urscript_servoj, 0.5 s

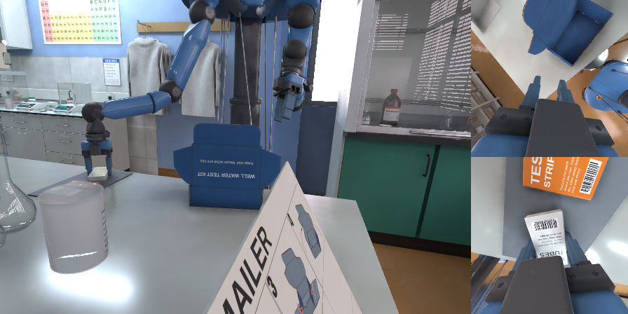R joints 50 21 62 0 -83 -62, 388 -577 820, 0 0 -100, 20 -98 0, 58. L joints -16 12 117 5 -104 -55, 533 71 1066, 39 -19 -90, -89 -33 -31, 36. Torso joints 779. Base. Camera 1396 -112 1167, -96 4 -26, 4 100 3
servoj([0.8674, 0.3663, 1.0848, 0.0039, -1.4530, -1.0737]) # right
rq_move(97) # right
servoj([-0.2721, 0.2070, 2.0487, 0.0824, -1.8156, -0.9609]) # left
rq_move(157) # left
set_torso([0.779])
set_base([0.000, 0.000, 0.0000])

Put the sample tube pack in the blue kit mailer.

servoj([0.8054, 0.3018, 1.3332, 0.0034, -1.6332, -1.0951]) # right
rq_move(114) # right
servoj([-0.2707, 0.2076, 2.0473, 0.0833, -1.8154, -0.9617]) # left
set_base([0.000, 0.000, -0.0001])
